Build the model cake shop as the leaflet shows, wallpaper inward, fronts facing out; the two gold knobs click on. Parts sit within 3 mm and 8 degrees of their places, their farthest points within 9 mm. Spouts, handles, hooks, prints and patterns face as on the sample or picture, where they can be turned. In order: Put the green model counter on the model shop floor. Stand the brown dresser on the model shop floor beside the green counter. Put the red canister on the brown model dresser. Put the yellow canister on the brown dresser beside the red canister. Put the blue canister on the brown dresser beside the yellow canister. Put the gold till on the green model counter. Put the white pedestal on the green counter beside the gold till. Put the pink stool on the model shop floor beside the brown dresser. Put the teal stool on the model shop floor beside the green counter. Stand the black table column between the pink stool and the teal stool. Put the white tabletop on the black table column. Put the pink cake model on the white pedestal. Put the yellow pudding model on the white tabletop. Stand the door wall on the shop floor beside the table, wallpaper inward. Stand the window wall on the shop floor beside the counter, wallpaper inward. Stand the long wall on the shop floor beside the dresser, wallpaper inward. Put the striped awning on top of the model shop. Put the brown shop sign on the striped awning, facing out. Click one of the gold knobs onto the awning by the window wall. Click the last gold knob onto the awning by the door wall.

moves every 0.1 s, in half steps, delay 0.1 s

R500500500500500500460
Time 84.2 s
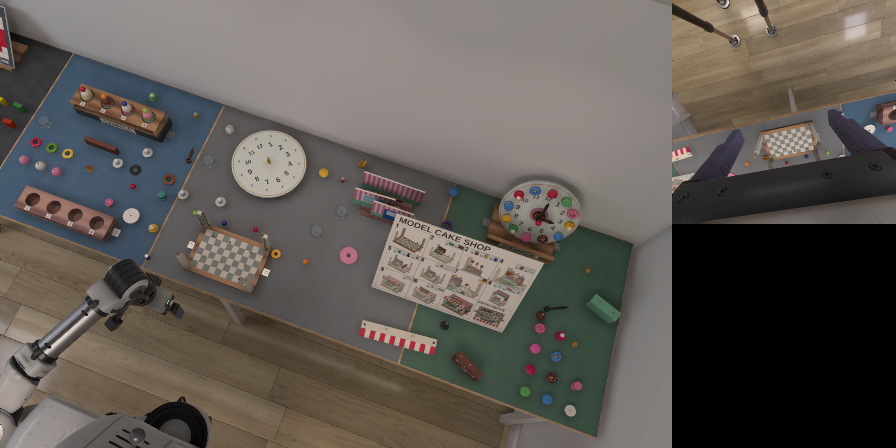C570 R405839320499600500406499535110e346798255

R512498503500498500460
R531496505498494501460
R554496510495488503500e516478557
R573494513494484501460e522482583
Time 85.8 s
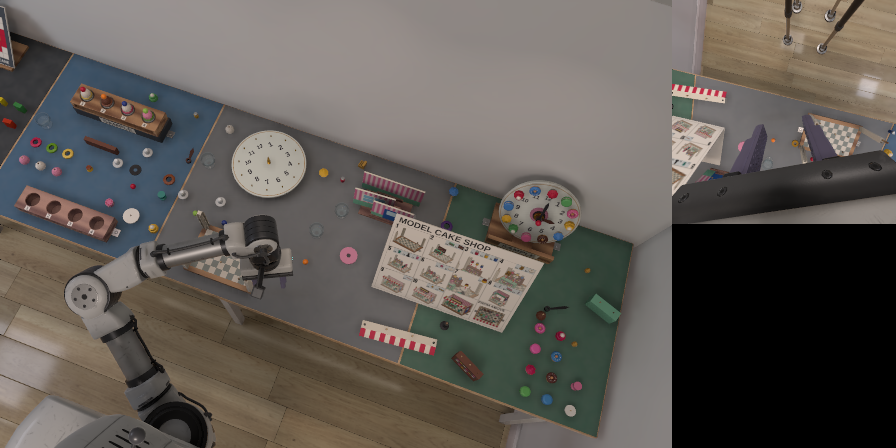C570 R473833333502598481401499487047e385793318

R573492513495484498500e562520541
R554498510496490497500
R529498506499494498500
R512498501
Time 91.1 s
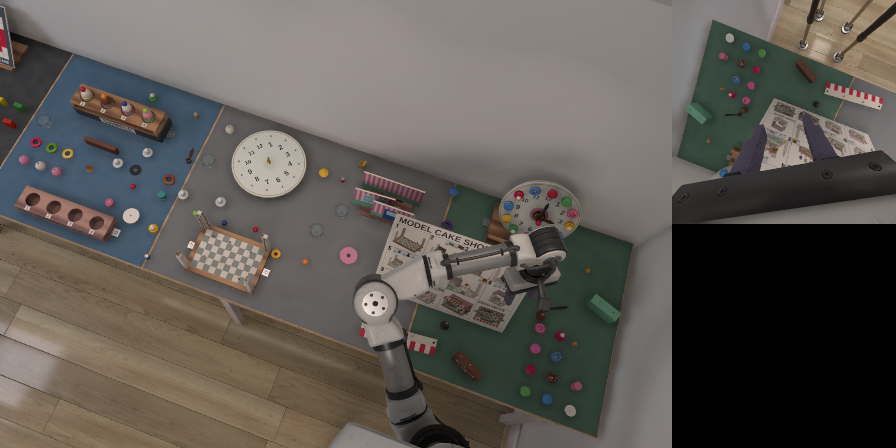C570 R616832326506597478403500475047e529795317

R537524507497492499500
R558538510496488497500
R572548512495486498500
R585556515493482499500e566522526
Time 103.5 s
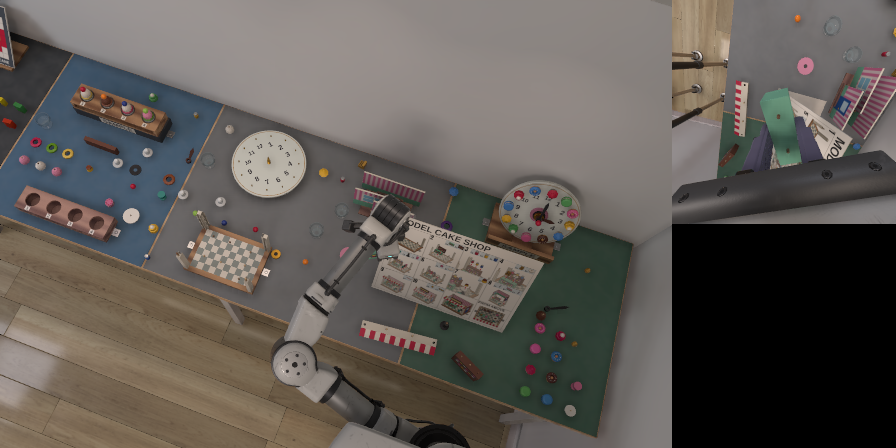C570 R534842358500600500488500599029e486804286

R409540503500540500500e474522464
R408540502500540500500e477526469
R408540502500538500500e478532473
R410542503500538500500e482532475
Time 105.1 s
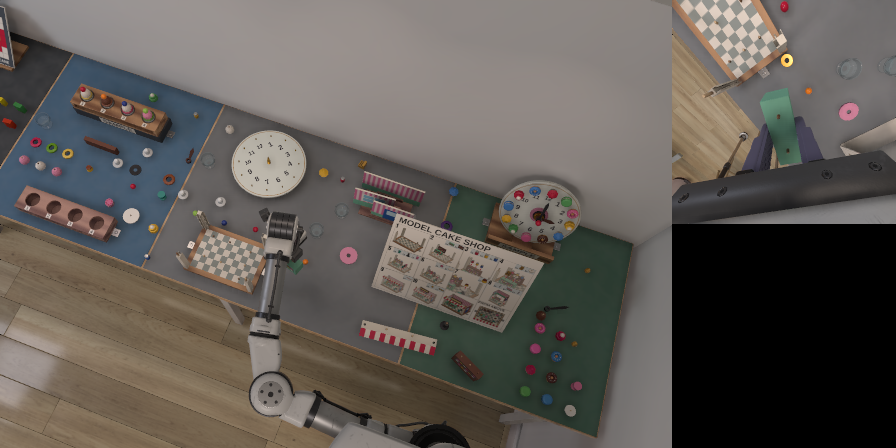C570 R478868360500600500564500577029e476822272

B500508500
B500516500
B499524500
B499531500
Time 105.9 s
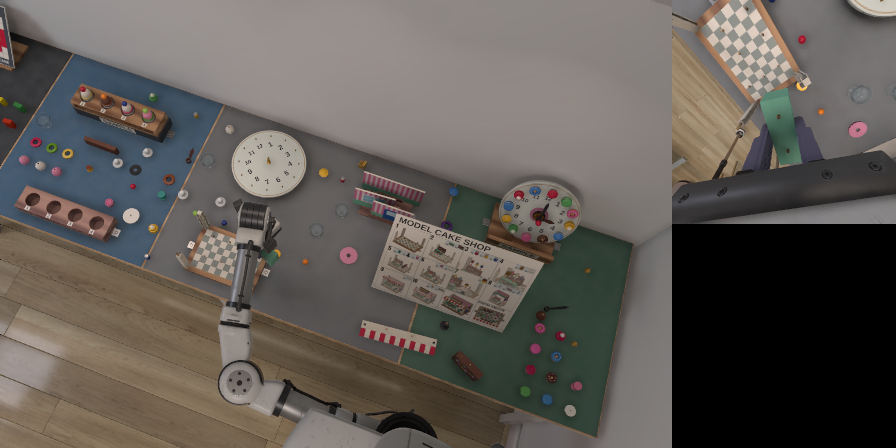C570 R460868366500600500564500577029e459822277

B499536500
B499531500
B500524500
B500516500
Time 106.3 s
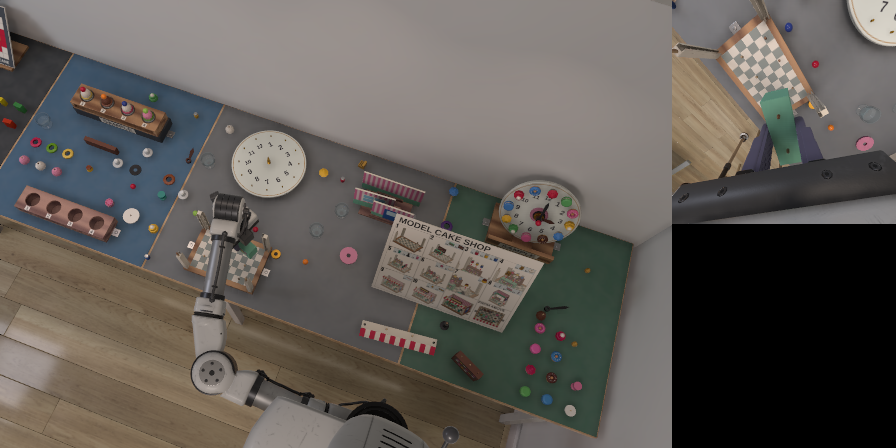C570 R446868371500600500564500577029e445822282

B500508500
hold
hold
hold
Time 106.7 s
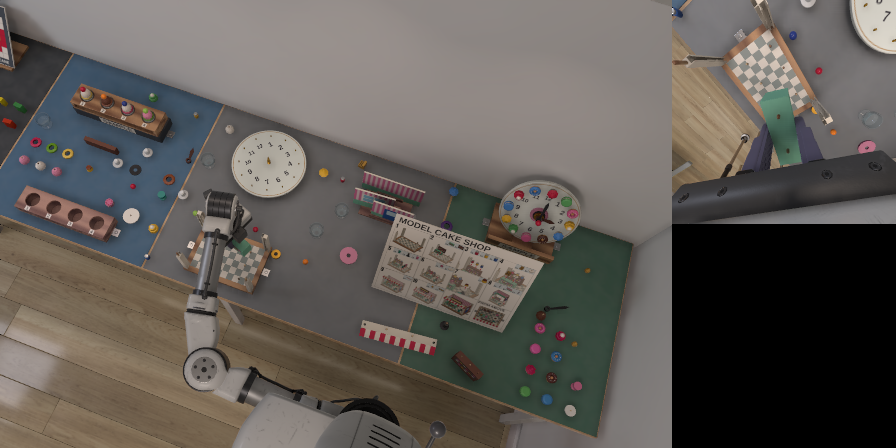C570 R444868372500600500564500577029e441822283

hold
hold
R487516500500494500500
R472534502500488500500
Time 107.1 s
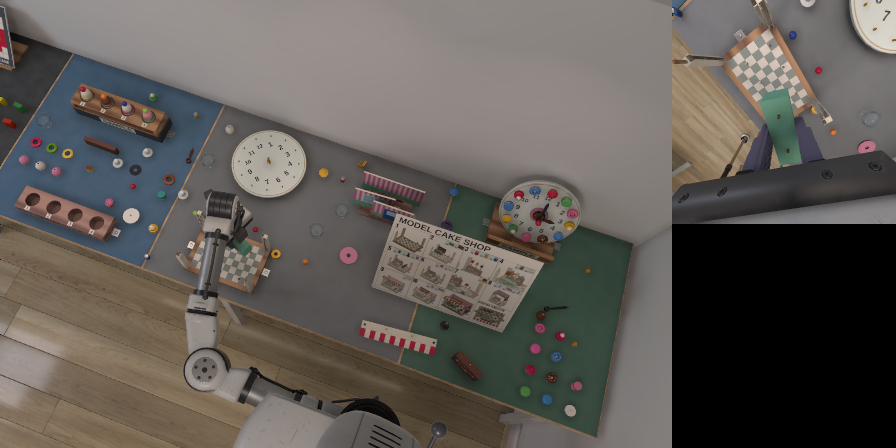C570 R444868372500600500564500577029e441822283

R457554503500482500500
R448566502501478502500
R443578501501474502500e498534496
R440586500503472501500e499538498
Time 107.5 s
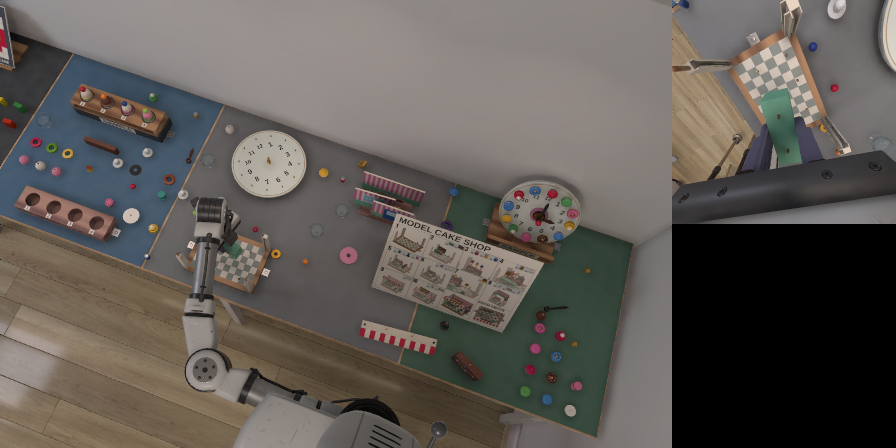C570 R434880372500600500552500585029e441828283

R444584498503474501500e500536500
R453574498501478502500
R469558499501486502500
R482542500501492502500
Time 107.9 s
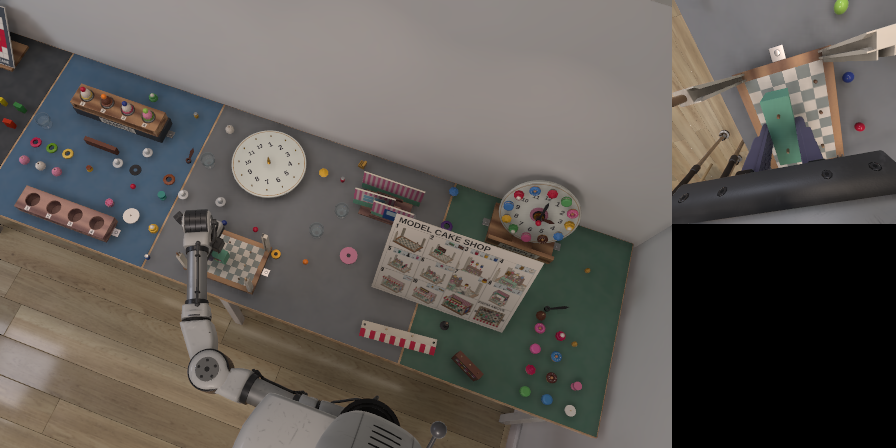C570 R423896372500600500537500593029e441835284

R494522501
R498506501
hold
hold
R499496498500498500500
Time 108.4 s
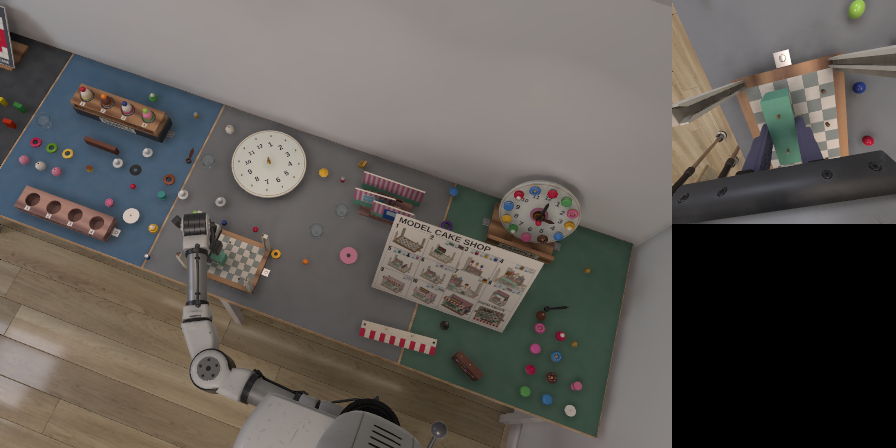C570 R422901372499600501535499594029e441839284

R497494495502498499500
R496496495
R496502497
R500508500
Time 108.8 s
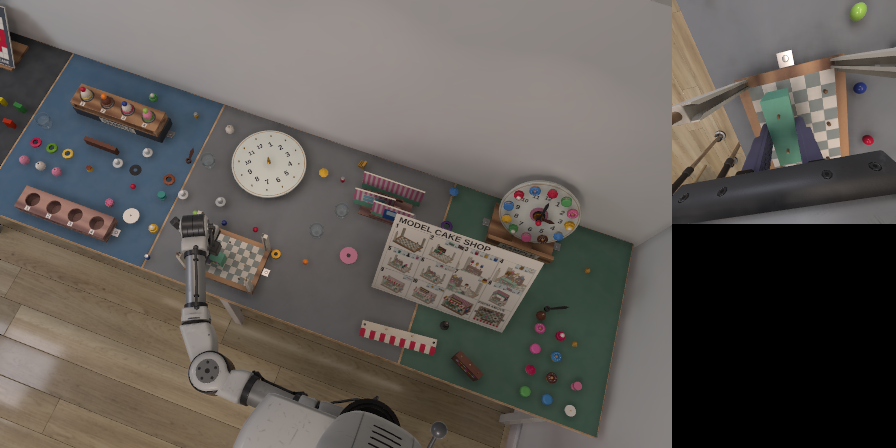C570 R421900371499600502534499594029e441838283

R500510500
R500510500
R500510500
R500514500
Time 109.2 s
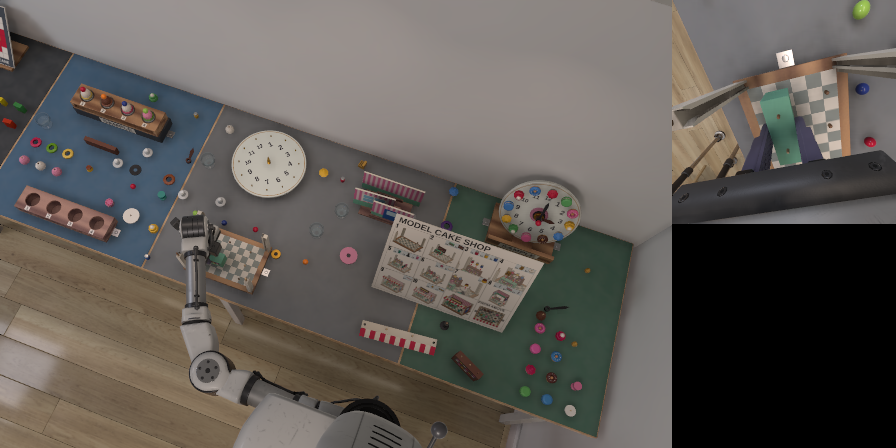C570 R421901371500600502534498594029e441839283

R500518500
R500502500500500500500
hold
hold
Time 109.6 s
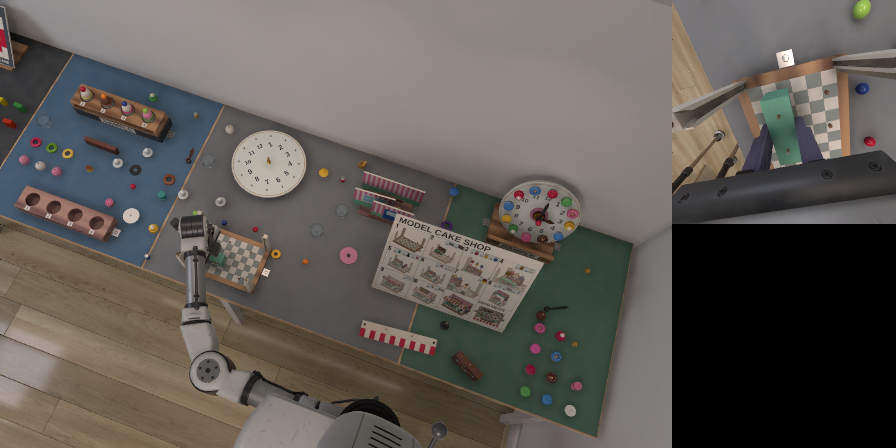C570 R421901371500600502534498594029e441840283

hold
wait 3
R502504499
R502510499
R502514499
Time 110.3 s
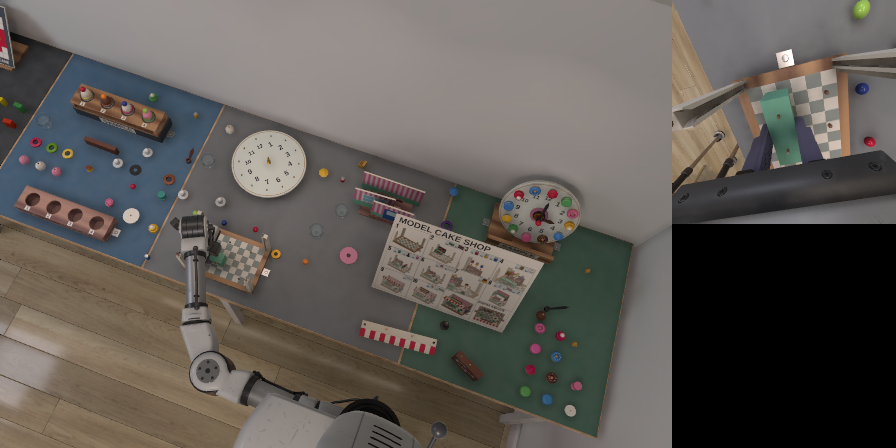C570 R421901371500600502534498594029e441840283

R502520499498500501500
R502524499
R502528499
R502534499
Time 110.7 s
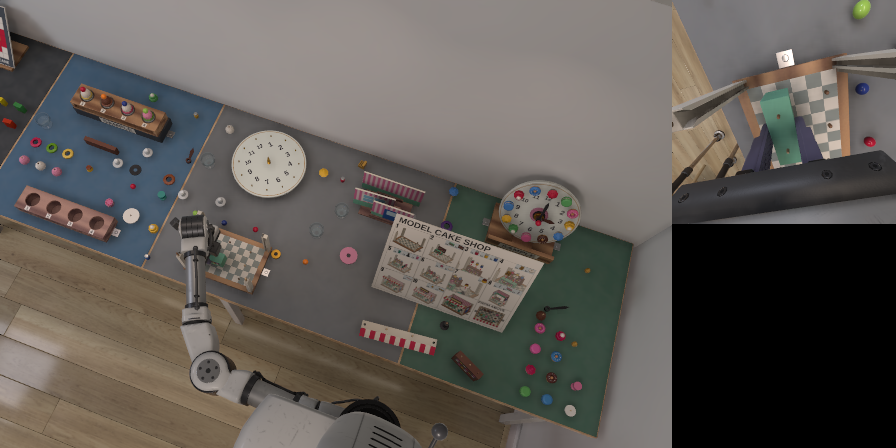C570 R421901371500600502534498594029e441840284

R502538499
R502540499
R501504502
hold
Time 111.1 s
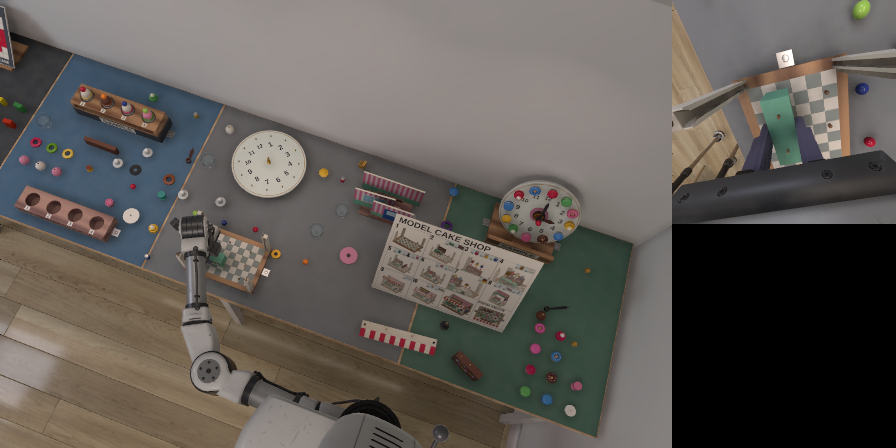C570 R421901371500600502534498594029e441840284

R500504500500500500500
hold
hold
hold
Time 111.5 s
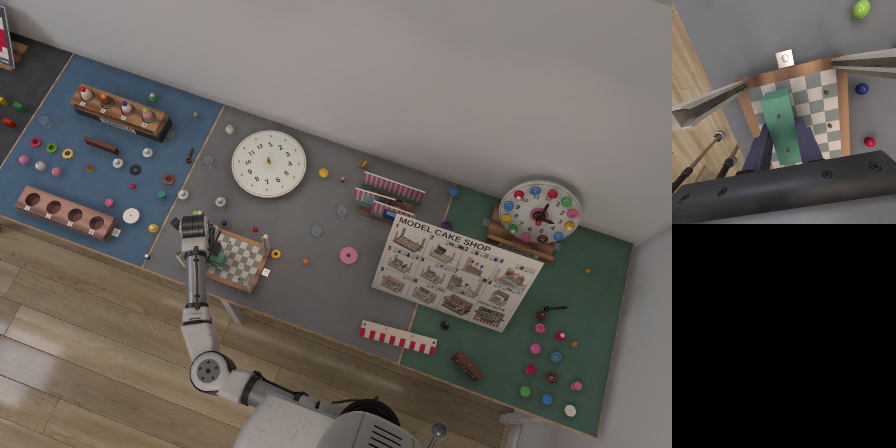C570 R421901371500600502534498594029e441840283

R502506499
R501510497
R501514497
R501520497
R501524497
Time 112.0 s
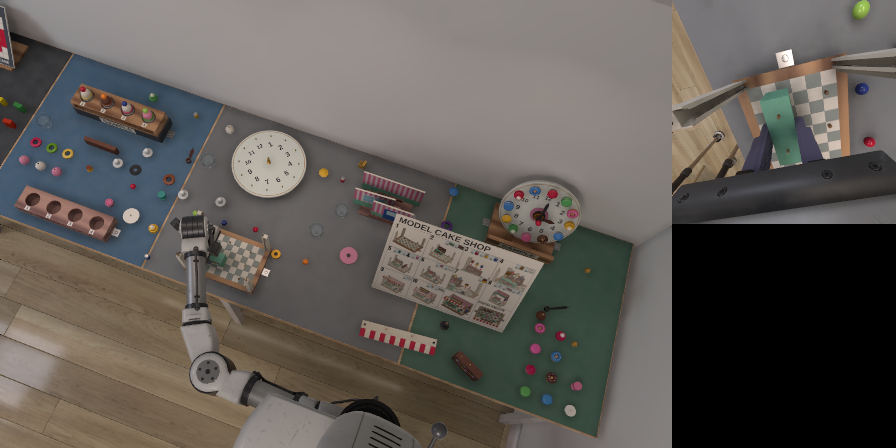C570 R421901371500600502534498594029e441840283

R502528499
R502534499
R501538497
R501544497
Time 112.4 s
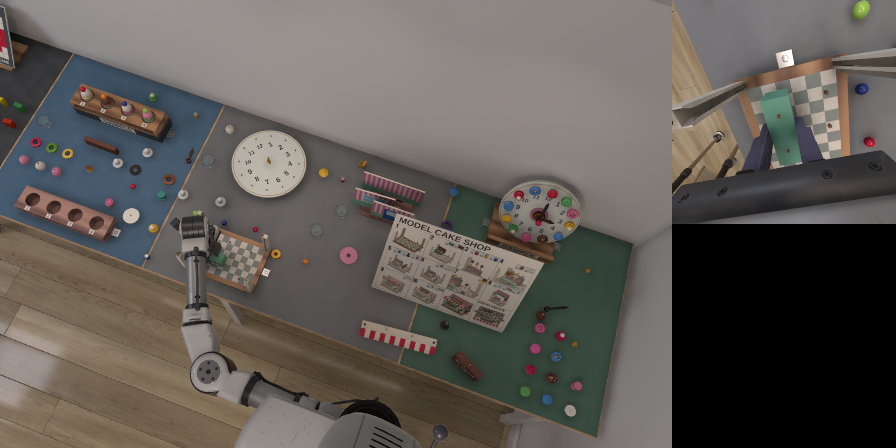C570 R421901371500600502534498594029e441841283

R501548497
R501550497
hold
R500506500
hold
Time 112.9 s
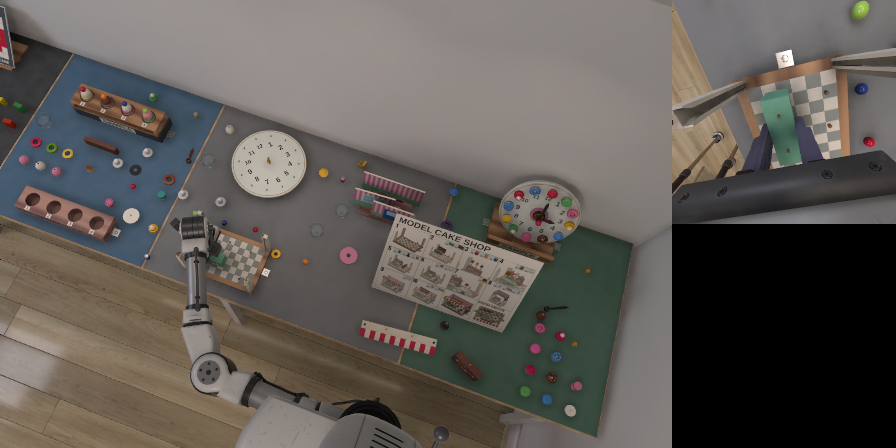C570 R421901371500600503534497594029e441841283

hold
R500506500
hold
hold
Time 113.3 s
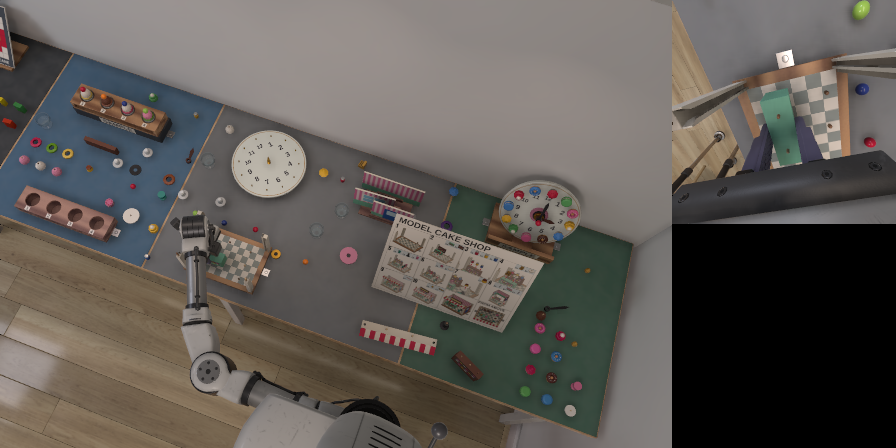C570 R421901371499600502534498594029e441841283

R503502496
R505498496
hold
R502496499
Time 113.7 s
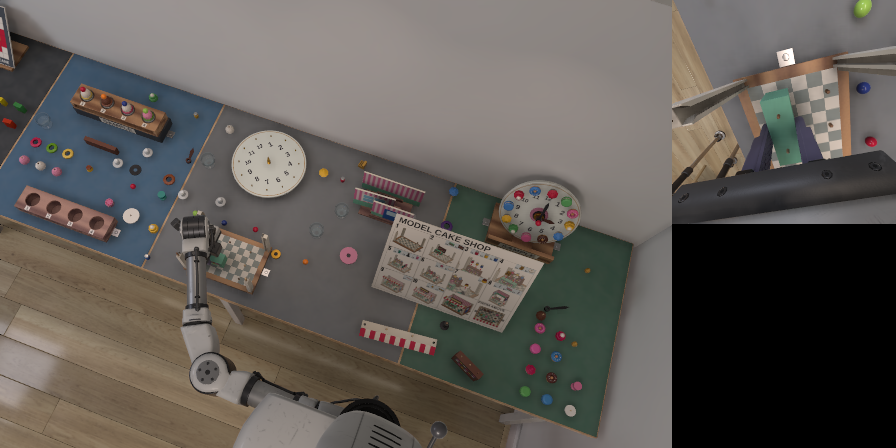C570 R422902371500600502534499594029e441841283

hold
hold
hold
R499496503
R499496503501500502500
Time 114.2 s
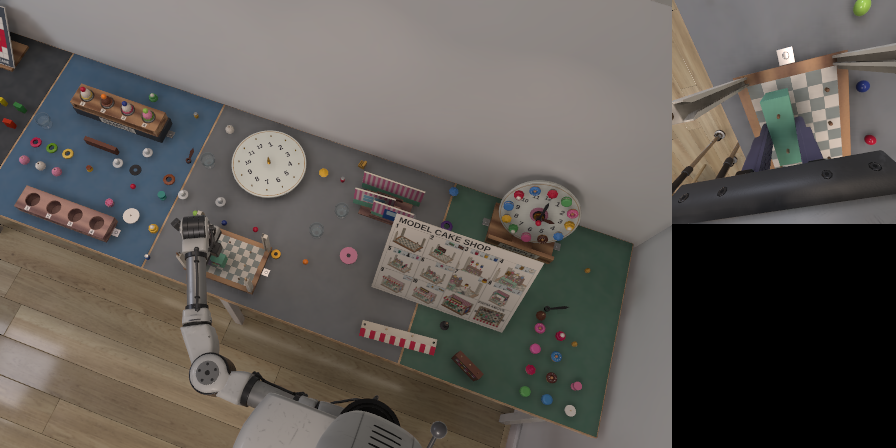C570 R422901371500600502534499594029e441841282

R499500503
R498506501
R500510500
R500510500
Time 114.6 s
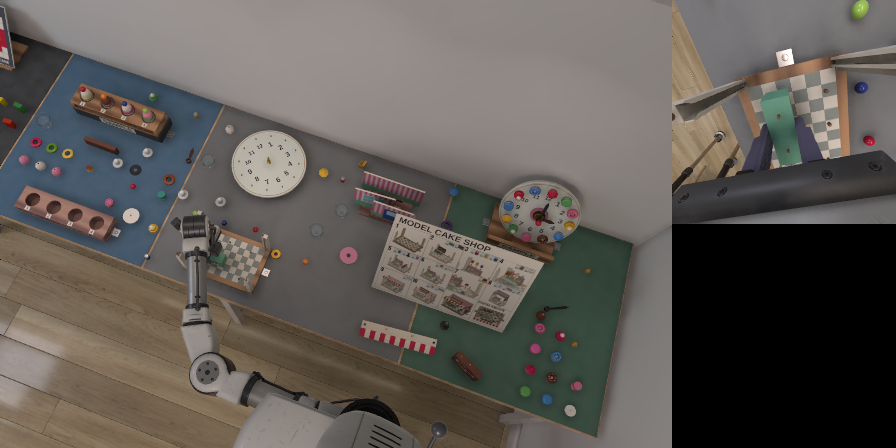C570 R422901371499600502534498594029e441841283

R500510500
R500512500
R500512500
R500512500
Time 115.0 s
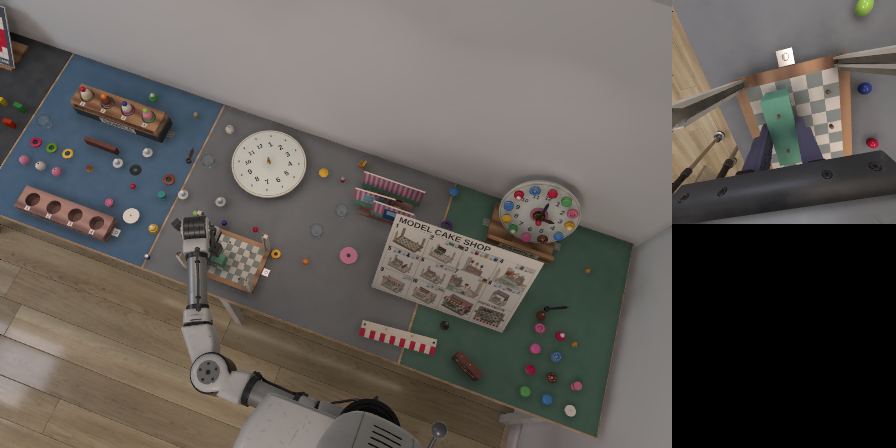C570 R422903371499600502534499594029e441842283

R500514500
R500518500
R500502500500500500500
hold
